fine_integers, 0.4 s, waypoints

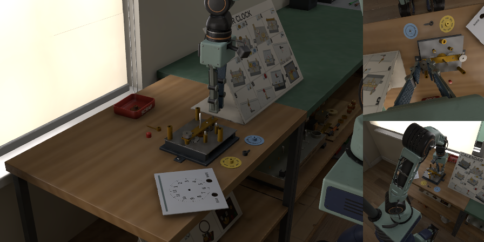R 471 -27 100, 1 -1 -100, -12 99 -1, 22. Base. Camera -144 1004 671, 51 -72 -46, -82 -58 0
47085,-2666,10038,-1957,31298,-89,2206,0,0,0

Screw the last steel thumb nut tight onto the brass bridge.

47667,-2056,9259,-1929,31272,-54,7,6,-11,0
